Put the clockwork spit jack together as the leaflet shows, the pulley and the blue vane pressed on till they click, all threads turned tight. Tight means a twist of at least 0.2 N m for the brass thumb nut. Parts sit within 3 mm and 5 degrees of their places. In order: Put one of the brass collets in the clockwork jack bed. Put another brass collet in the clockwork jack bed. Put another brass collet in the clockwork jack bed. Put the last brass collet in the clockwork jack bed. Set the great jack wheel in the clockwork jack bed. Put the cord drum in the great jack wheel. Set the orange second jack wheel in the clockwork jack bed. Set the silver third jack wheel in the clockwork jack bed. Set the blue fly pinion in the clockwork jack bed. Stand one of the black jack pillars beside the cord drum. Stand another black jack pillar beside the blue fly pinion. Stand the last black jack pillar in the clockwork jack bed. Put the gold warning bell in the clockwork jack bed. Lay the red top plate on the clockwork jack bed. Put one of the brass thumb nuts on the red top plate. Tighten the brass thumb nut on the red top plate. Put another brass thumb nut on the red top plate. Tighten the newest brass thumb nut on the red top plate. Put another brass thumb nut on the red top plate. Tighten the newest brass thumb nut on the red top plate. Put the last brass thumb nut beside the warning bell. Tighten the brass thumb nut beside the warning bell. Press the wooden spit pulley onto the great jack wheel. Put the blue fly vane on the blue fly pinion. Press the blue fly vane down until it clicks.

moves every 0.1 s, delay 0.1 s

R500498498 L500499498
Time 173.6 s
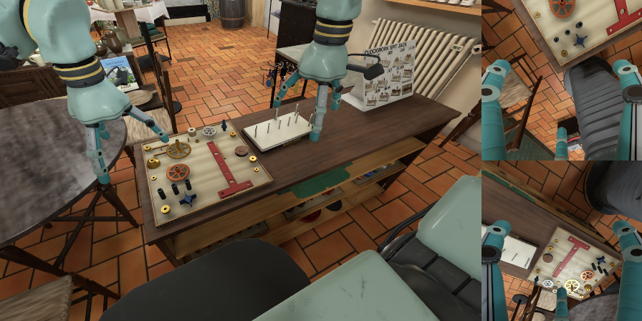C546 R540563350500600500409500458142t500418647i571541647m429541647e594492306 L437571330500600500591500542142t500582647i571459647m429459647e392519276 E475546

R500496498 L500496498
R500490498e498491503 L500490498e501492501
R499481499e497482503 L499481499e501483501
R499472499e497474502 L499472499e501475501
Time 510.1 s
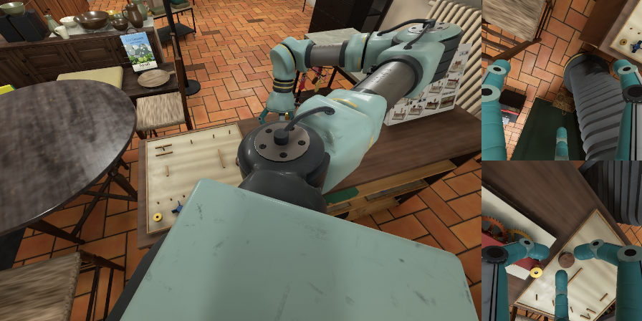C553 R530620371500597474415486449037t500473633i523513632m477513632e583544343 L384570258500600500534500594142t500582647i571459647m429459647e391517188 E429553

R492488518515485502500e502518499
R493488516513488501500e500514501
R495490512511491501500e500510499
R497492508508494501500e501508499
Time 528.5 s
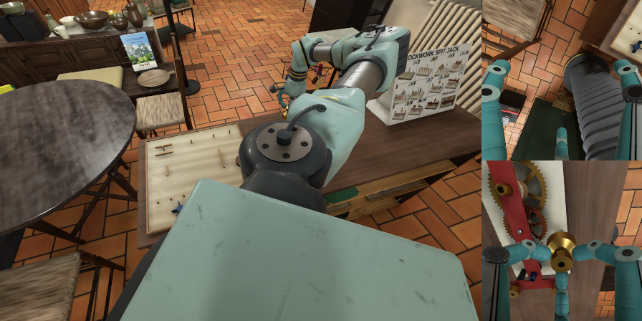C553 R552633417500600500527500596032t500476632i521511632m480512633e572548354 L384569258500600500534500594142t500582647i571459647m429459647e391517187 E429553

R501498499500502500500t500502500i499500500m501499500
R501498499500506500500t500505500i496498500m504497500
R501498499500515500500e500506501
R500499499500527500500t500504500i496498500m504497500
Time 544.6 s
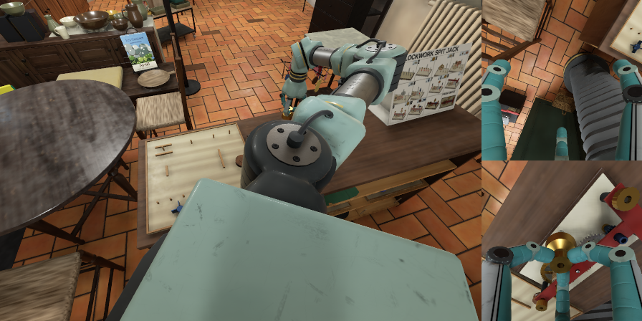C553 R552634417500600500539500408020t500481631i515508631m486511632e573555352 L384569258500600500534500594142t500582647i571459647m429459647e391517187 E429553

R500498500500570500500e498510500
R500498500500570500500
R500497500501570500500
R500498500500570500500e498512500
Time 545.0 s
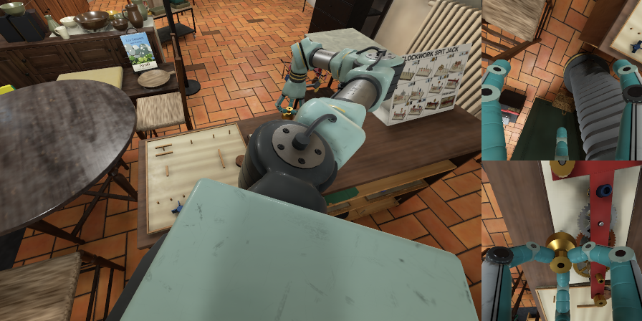C553 R552635417500600500458500409020t500481631i515508631m486511632e574559352 L384570258500600500534500594142t500582647i571459647m429459647e391518188 E429553

R500498500500570500500
R501498500500571500500
R501497500500571500500e498514499
R501498500500570500500
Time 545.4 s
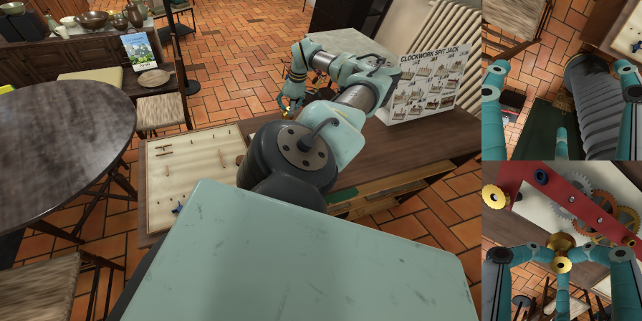C553 R552634417500600500404500472020t500481631i515508631m486511632e574562351 L384570258500600500534500594142t500582647i571459647m429459647e391518188 E429553

R501498500500570500500
R502498500500570500500e496514500
R502498499500571500500
R502498499500571500500
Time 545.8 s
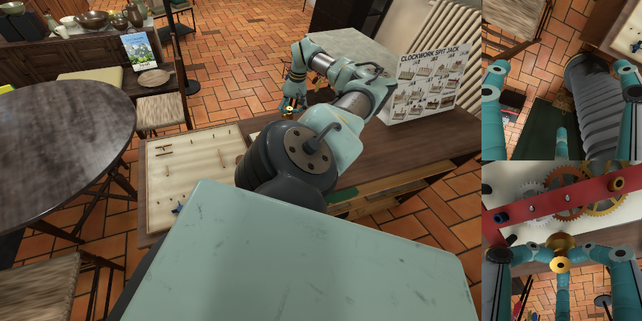C553 R551634417500600500415500552020t500481631i516508631m486510632e574567350 L384569258500600500534500594142t500582647i571459647m429459647e391517187 E429553

R502498499500570500500e495516500
R502498499500570500500t500507496i491496495
R501498498500566500500e493519500
R501498498500547500500
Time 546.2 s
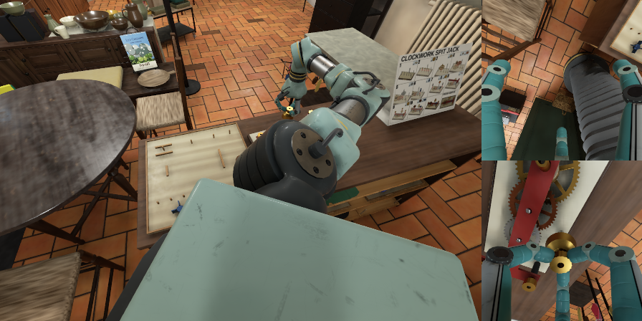C553 R552634417500600500482500598020t500481631i516508631m486510632e573572349 L384570258500600500534500594142t500582647i571459647m429459647e391517187 E429553

R501498498500525500500
hold
Rt500506497i492496496m507492495
Rt500507496i491495495m508491494
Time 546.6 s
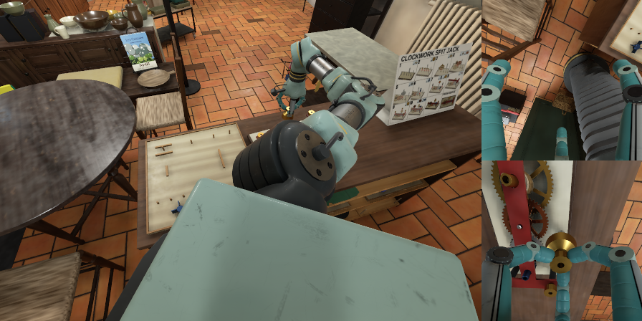C553 R552634417500600500514500599020t500481631i516508632m486510632e572576349 L384570257500600500534500594142t500582647i571459647m429459647e391517187 E429553

Rt500505497i493496496m506493495
R501498498500497500500t500502499i498499499m502498499
R501498498500492500500t500499500i501500500m499500500
R501498498501471500500t500498500i502501500m498501500
R501498498501449500500t500497500i502501500m497501500e503490501
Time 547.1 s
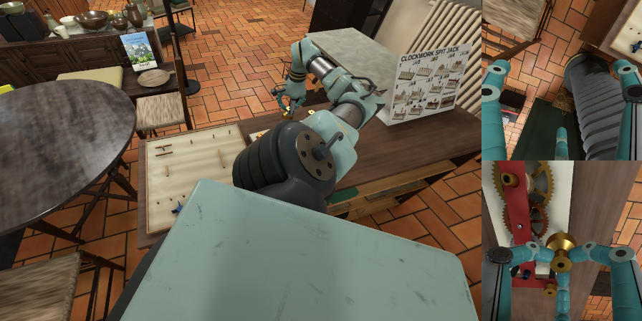C553 R552634417500600500511500599022t500480632i517509632m485511632e572575349 L384570257500600500534500594142t500582647i571459647m429459647e391517187 E429553

R501498498500433500500t500497499i502501499m498502499
R500498499500428500500t500498500
R500498499500427500500m499501500e501484504
R500498499500426500500i501501500m498500500
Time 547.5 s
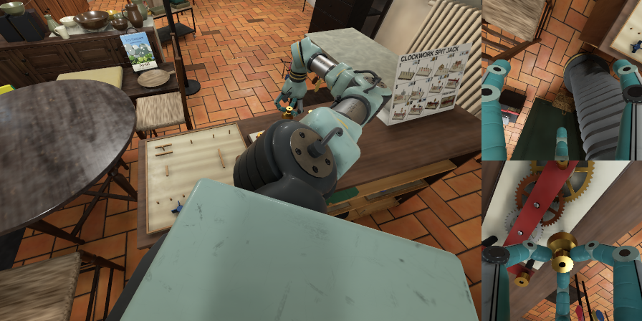C553 R552634417500600500446500584028t500477631i519510632m483513632e573571350 L384569258500600500534500594142t500582647i571459647m429459647e391517187 E429553

R500498499500426500500e499487505
R500498499500426500500
R501499499500426500500t500500501i501501501m499500501
R501498499500426500500m499500501e499486503
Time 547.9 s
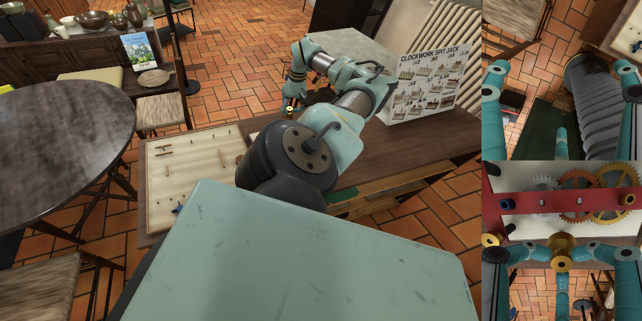C553 R552634417500600500401500511030t500477632i520511632m481513632e574565350 L384569258500600500534500594142t500582647i571459647m429459647e391517187 E429553

R501498499500426500500
R500498499500426500500m499499500e498490503
R500498498500426500500t500499500
R500498498500426500500
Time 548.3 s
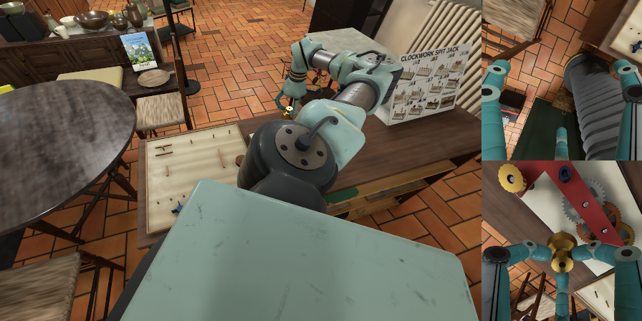C553 R552634417500600500429500430031t500477633i520511633m480512633e574560351 L384569258500600500534500594142t500582647i571459647m429459647e391517187 E429553

R501498498500426500500e498492503
R501498499500427500500
R501499499500427500500
R500498499500426500500e496491504
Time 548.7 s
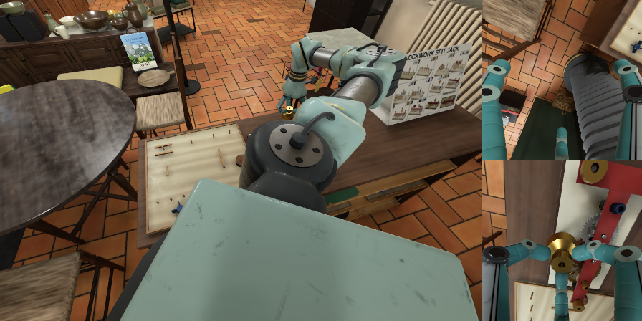C553 R552634417500600500509500400032t500476633i520511633m479512633e574557352 L384569258500600500534500594142t500582647i571459647m429459647e391517187 E429553

R500498499500426500500
R500498499500426500500e497493502
R501499498500426500500
R501499498500426500500e497495503
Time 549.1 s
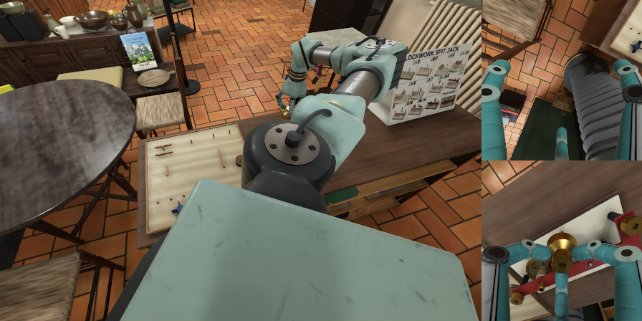C553 R552634417500600500583500444032t500476633i520511633m479512633e573553353 L384569258500600500534500594142t500582647i571459647m429459647e391517187 E429553

R501499498500426500500
R501498499500430500500e497495502
R501498499500451500500
R500498499500474500500
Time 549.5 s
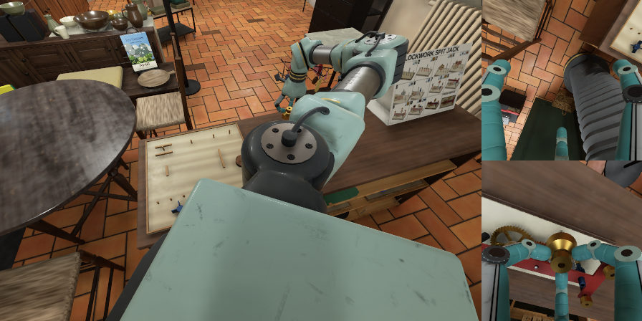C553 R552634417500600500596500528032t500476633i520511633m479512633e573551353 L384570258500600500534500594142t500582647i571459647m429459647e391517187 E429553

hold
hold
hold
R501498499500503500500t500505500i496498500m504498500
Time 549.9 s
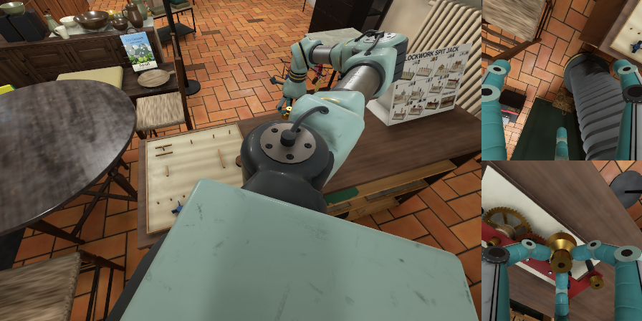C553 R552634417500600500587500549032t500476633i520511633m479512633e572551354 L384570258500600500534500594142t500582647i571459647m429459647e391517187 E429553

R501498499500506500500
R501498499500515500500t500505500i496498500m504498500
R500498498500526501500t500501500i496498500m504497500
R500498499500543501500t500498500i496498500m500500499e500506499
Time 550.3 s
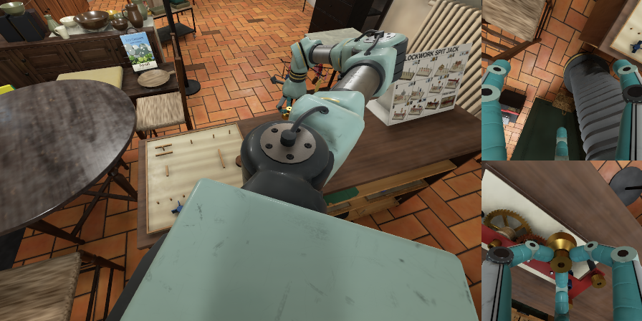C553 R552634417500600500590500543024t500480633i517510633m482510633e572551354 L384570258500600500534500594142t500582647i571459647m429459647e391517187 E429553

R501499499500556500500t500502498i496498497m504498497
R501499499500565500500t500508495i489495492m511494492e500510500
R501498498500567500500t500513492i484492487m517490487
R500498498501568500500t500513492i482491486m518489486
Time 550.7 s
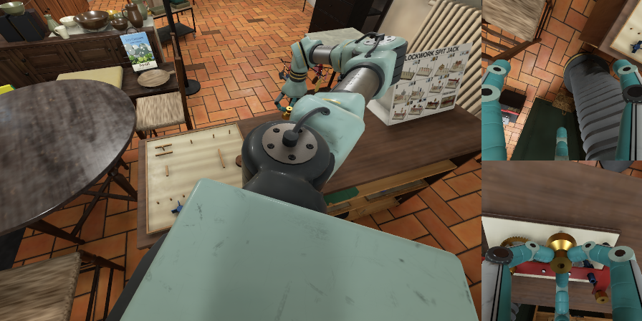C553 R552634417500600500599500485021t500481632i516507632m484510632e573552353 L384569258500600500534500594142t500582647i571459647m429459647e391517187 E429553

R500497498500568500500i482492487e500508499
R500497498500569500500t500511493
R500497498500569500500
R500497498500568500500i482494487m517488487e499509500
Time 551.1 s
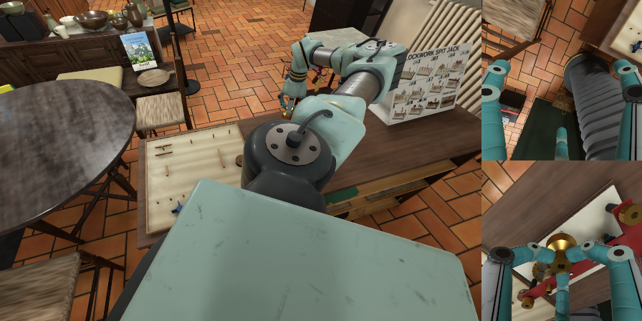C553 R552634417500600500557500418019t500483631i516506631m485510631e573555352 L384569257500600500534500594142t500582647i571459647m429459647e391517187 E429553

R500497499500568500500
R500497499500568500500e499512499
R500497499500569500500
R500497499500569500500
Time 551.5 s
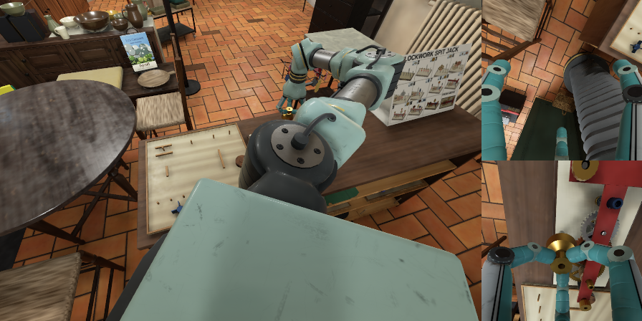C553 R552635417500600500478500402019t500483631i515506631m485510631e574558352 L384570257500600500534500594142t500582647i571459647m429459647e391518187 E429553

R500497499500568500500e498512501
R500497500500568500500
R500497500500568500500
R500496500500568500500e497511501
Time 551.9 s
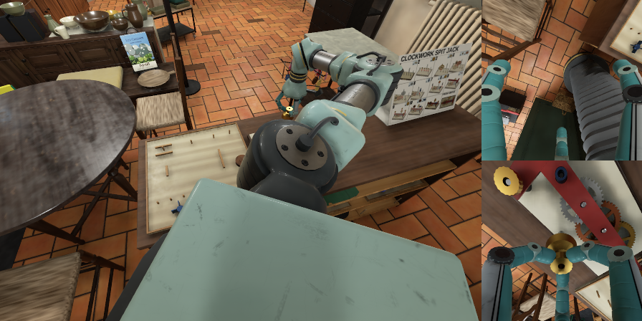C553 R552635417500600500414499449019t500483631i515506631m485510631e574562351 L384570258500600500534500594142t500582647i571459647m429459647e391517187 E429553

R500496500500568499500e496515500
R500497500500569500500i480496487e496514501
R500497500500565500500
R500496499500546500500m513485487
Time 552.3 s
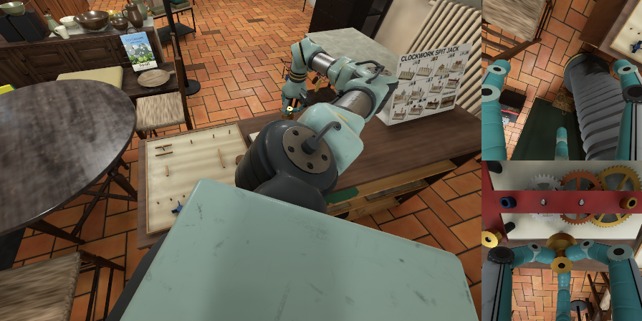C553 R552635417500600500404500528019t500483631i517504631m487512631e574567350 L384569258500600500534500594142t500582647i571459647m429459647e391517187 E429553

R500496499500524500500i478500487m512483487
hold
R500496500501503500500i477502487m511481487
hold
